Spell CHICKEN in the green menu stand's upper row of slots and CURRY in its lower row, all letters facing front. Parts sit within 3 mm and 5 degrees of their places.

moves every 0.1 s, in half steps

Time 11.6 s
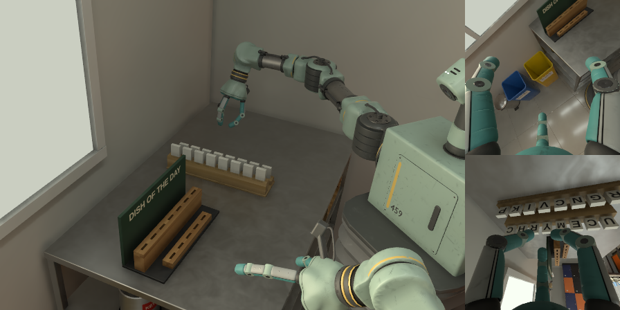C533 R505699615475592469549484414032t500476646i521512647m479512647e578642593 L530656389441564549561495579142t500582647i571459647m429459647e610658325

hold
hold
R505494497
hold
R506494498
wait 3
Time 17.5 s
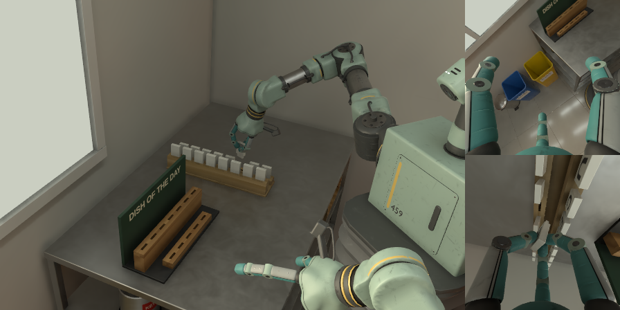C533 R520710594478595522428500431010t500482646i508506645m491505645e597628594 L530656389441564549561495579142t500582647i571459647m429459647e610658325

R474466457496546498500
R472472454496546498500i500496500m501495499
R469480449496546498500
R466484444495546496500
R462490439495546496500
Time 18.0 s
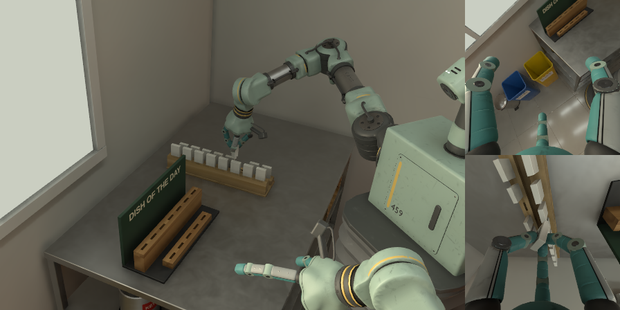C533 R514705585488596525410499457010t500481647i509506645m491505646e582626592 L531656389441565549561495579142t500582647i571459647m429459647e610658325

R459496434497546495500e411532481
R457500430498546497500
R456504428498546497500
R457504430496548498500
R458504432496546498500
